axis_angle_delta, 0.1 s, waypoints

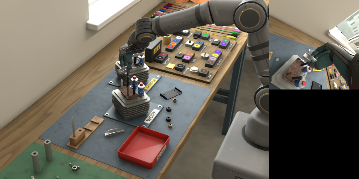R 564 0 172, 0 0 -100, 81 -59 0, 15, tips 13 26 104, 18 53 106, 3 54 105. Base. Camera 9 1082 887, 36 -75 -55, -90 -44 2

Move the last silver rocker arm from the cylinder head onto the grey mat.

position: 5.0 3.3 -0.7; gripper: 0.0; thumb: 0.1 1.6 -0.5; index: -0.1 -1.1 -0.3; middle: 0.0 -0.4 -0.2
